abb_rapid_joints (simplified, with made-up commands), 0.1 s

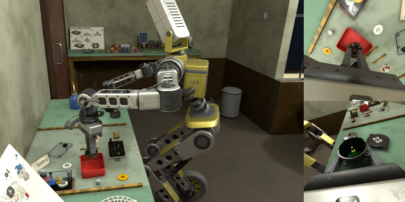R joints 60 32 -82 62 143 -81 74, 429 -64 20, -44 83 -34, 88 47 0, 72. L joints 83 106 -88 106 91 -85 51, 276 533 92, 0 -1 -100, 77 -63 1, 19. Torso joints 210. Base. Camera -141 1351 627, 20 -91 -35, -97 -23 2
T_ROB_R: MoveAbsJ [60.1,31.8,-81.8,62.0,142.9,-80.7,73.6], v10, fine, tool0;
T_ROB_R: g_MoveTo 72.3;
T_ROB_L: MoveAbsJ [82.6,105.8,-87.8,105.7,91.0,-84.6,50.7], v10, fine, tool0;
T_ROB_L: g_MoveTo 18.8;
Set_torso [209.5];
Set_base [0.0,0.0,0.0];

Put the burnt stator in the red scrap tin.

T_ROB_R: MoveAbsJ [60.1,31.9,-81.8,62.1,142.8,-80.5,73.5], v20, fine, tool0;
T_ROB_R: g_MoveTo 59.0;
T_ROB_L: MoveAbsJ [82.0,105.6,-88.6,105.1,90.6,-83.2,50.2], v80, fine, tool0;
T_ROB_L: g_MoveTo 8.1;
Set_base [-0.2,0.0,0.0];
